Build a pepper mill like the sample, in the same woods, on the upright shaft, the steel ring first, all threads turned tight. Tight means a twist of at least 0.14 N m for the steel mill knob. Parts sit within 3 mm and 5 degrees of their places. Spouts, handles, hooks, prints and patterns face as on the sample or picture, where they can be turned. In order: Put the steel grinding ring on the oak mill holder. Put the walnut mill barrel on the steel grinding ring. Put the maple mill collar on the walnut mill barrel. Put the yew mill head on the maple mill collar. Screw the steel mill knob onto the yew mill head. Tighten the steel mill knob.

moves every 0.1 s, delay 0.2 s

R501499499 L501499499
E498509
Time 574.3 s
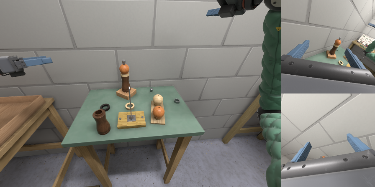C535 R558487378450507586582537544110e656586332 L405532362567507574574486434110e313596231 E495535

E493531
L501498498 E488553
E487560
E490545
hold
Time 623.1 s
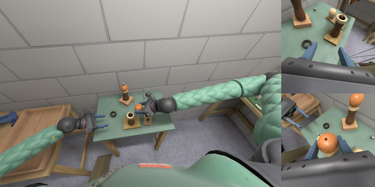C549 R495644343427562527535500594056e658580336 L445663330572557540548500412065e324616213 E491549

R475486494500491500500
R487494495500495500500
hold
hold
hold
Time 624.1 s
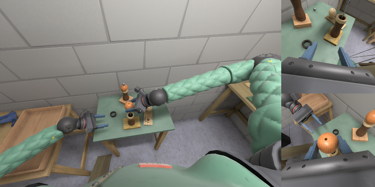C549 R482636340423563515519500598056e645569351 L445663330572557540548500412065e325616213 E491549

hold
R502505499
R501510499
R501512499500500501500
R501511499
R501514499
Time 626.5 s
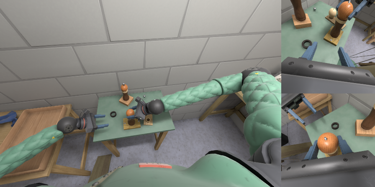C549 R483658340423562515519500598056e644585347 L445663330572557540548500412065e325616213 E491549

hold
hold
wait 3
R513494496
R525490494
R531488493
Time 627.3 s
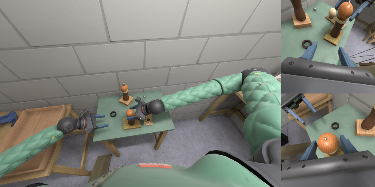C549 R483658340423562515519500598071e644585347 L445663330572557540548500412065e325616213 E491549

R531489494499501500500
R527491501497506499500
R523495510494511498500
R520497515492515497500
R521497518491516497500
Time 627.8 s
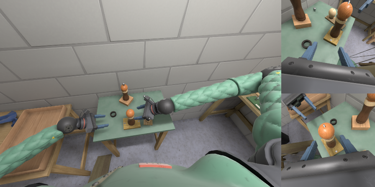C549 R496653339424563517523502597071e657577338 L445663330572557540548500412065e324616213 E491549

R521497519491517497500
R522497521491518497471
R520498521491517497500
R519499522492517497500
R517500523492517497500
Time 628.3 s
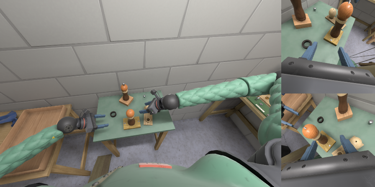C549 R508652349434570527551515585070e663574332 L445663330572557540548500412065e325616213 E491549

R516500524491517497500
R515501525491517497500
R513501524492516497500
R511502525492517497500
R509503525491517497500
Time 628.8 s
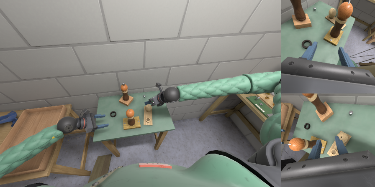C549 R516652362448579533575524562042e665572331 L445663330572557540548500412065e324616213 E491549

R507505525491517497500
R506505525492517497500
R504507525491517497500
R502508525491517497500
R500509524491517496500
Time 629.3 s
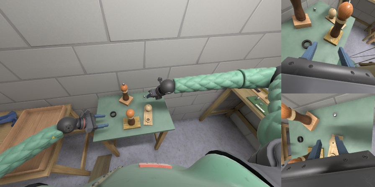C549 R521655376463587534591527531042e660572336 L445663330572557540548500412065e324616213 E491549

R498510523492517496500
R496510522492517497500
R495512520491517497500e474505521
R494513519491517497500
R493514519492517497500
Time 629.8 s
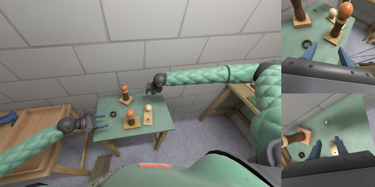C549 R520661389478594528597524496042e650574345 L445663330572557540548500412065e325615212 E491549

R493516517492517497500
R492517516491517497500
R492517514491516497500
R493518513492516497500
R493520511492517497500
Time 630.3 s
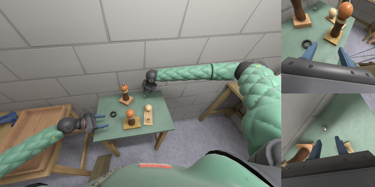C549 R516670399491598516591514462042e636579354 L445663330572557540548500412065e325616212 E491549

R494520509492517498500
R496517507493514498500e478511509
R498513504495510498500
R499507501
hold
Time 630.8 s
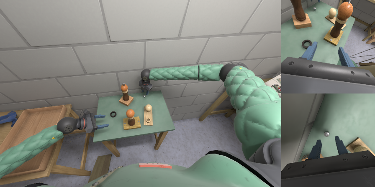C549 R512680405499600502577502436042e625586359 L445663329572557540548500412065e325615212 E491549

R502498499
hold
R501501500
R501513501
R501525501
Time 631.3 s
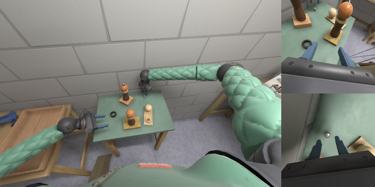C549 R512682406500600500574500433042e623587360 L445663329572557540548500412065e325615212 E491549

R501528501
R501523500
R501512499
R501503499
hold
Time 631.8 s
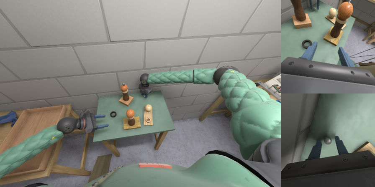C549 R512694406500600500574500433042e620592359 L445663329572557540548500412065e325615212 E491549

R502499499500500500460
R501499499500500500460
R501499499500500500460
R501499499500500500464
hold
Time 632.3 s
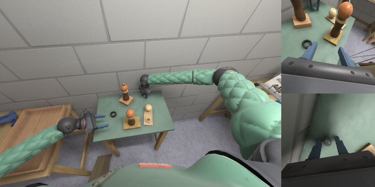C549 R512695407500600500574500433036e620593359 L445663329572557540548500412065e325615212 E491549

hold
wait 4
R500491497500499500500
R499482492500497500500e500491503
R496471482500493501500e504486503
R493463471500488501500e505484503
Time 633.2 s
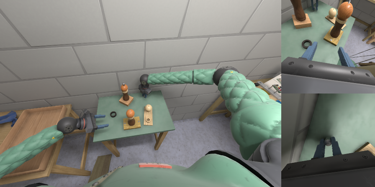C549 R512693406500600500575500433020e620593359 L445663329572557540548500412065e325615212 E491549

R491460464499486500500e504484503
R490458463499485500500e502483504
R489459463500485500500
R488459464500485500500
R487459463499485500500
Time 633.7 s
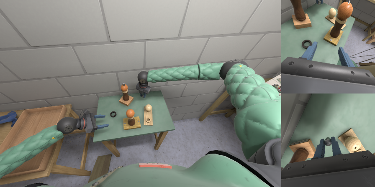C549 R507673390500600500588501452020e625583360 L445663329572557540548500412065e325615212 E491549

R485461462499485500500
R483463460500484500500
R482465458500484500500e483485511
R480470456499485500500e479488512
R480475455499485500500e476492512
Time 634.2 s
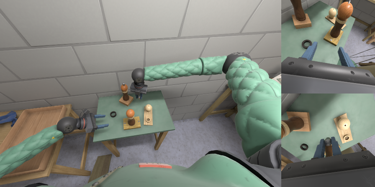C549 R499653369500600500598500480020e623575363 L445663330572557540548500412065e325615212 E491549

R479479451500485500500e473494513
R482482453500486500500
R486486459500488500500
R490490470499491500500
R496494483499495500500
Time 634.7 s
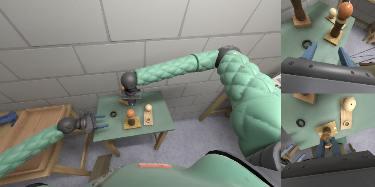C549 R488641345500600500600500506020e612569369 L445663330572557540548500412065e325616212 E491549

R500497494
hold
hold
R500506499
R499512499
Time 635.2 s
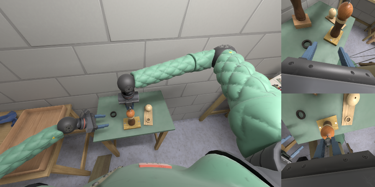C549 R486640339500600499599500513020e607569371 L446663330572557540548500412065e325616212 E491549

R500513499
R501509499
R502507499
R502505499
R501503499
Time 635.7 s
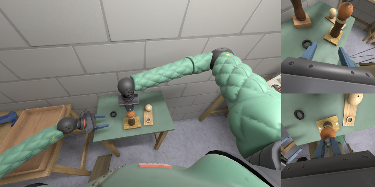C549 R486645339500600499599500513020e606573371 L446663330572557540548500412065e325616212 E491549

hold
hold
R501502499501521500500
R501502499501542500500
R501501499500552500500
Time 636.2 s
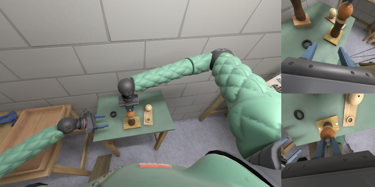C549 R486646340500600500600500510020e606573371 L445663330572557540548500412065e325616213 E491549

R501501499500552501500e502518495
R502501498500552500500
R501501498500553500500
R501501499500553500500
R501501499500552500500
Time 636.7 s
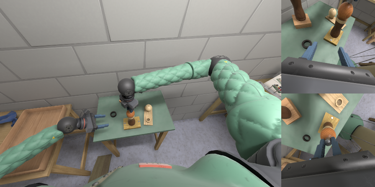C549 R486646339500600500566500425020e608582368 L445663330572557540548500412065e325616212 E491549

R501501499500552500500
R501501498500551500500e500519494
R501500498500553500500
R501500499500553500500
R501500499500552500500
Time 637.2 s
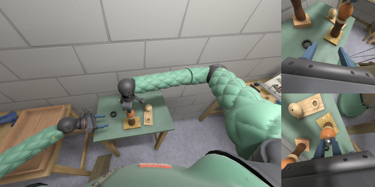C549 R486646340500600500477500403020e609592365 L445663330572557540548500412065e325616212 E491549

R501500498500552500500
R501500498500553500500e499521491
R501500499500552500500
R501500499500553500500
R501500499500552500500
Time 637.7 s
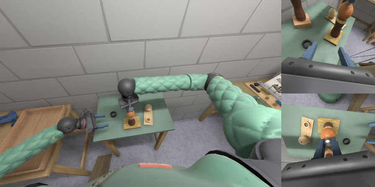C549 R486646339500600500407500463020e609604360 L445663330572557540548500412065e325616212 E491549

R501499499500552500500e497523489
R501499499500553500500
R501499498501552500500
R501499498501549500500e495523488
R501499499500531500500
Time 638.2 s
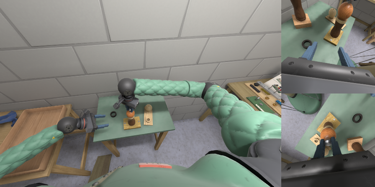C549 R486646340500600499416500555020e608616354 L445663330572557540548500412065e325616212 E491549

R501499499500511500500
hold
hold
R501499499500500500510
R501499499500500500508
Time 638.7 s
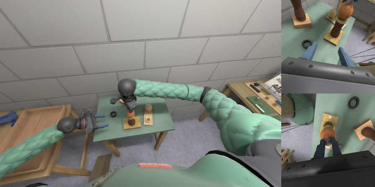C549 R486646339500600500442500582020e607622351 L445663330572557540548500412065e325616213 E491549

hold
hold
R502499499500496500500
R502499499500478500500
R501499499500458500500
